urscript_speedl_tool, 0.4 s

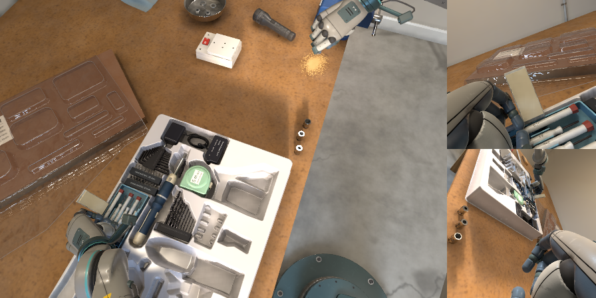R 241 568 561, -23 96 16, -79 -9 -60, 8, tips 18 29 104, 18 67 105, 7 36 87, -8 31 78, -19 32 71. L -288 677 152, 4 92 38, 92 12 -38, 0, tips 19 -38 104, 20 -54 103, 7 -32 71, -8 -29 64, -17 -31 57. Camera 738, -2 90 44, 100 2 0

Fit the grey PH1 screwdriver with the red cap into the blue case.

speedl(in_tool([0.000, 0.000, 0.000, 0.00, 0.00, 0.00]), a=5) # right
rq_move(234) # right
set_thumb([0.000, 0.000, 0.000]) # right
set_index([0.000, 0.000, 0.000]) # right
set_middle([0.000, 0.000, 0.000]) # right
set_ring([0.000, 0.000, 0.000]) # right
set_little([0.000, 0.000, 0.000]) # right
speedl(in_tool([-0.003, -0.004, -0.006, 0.00, 0.00, 0.00]), a=5) # left
rq_move(255) # left
set_thumb([-0.001, 0.027, 0.015]) # left
set_index([-0.002, -0.020, 0.008]) # left
set_middle([0.000, 0.000, 0.002]) # left
set_ring([0.001, 0.000, 0.005]) # left
set_little([-0.002, 0.001, 0.001]) # left
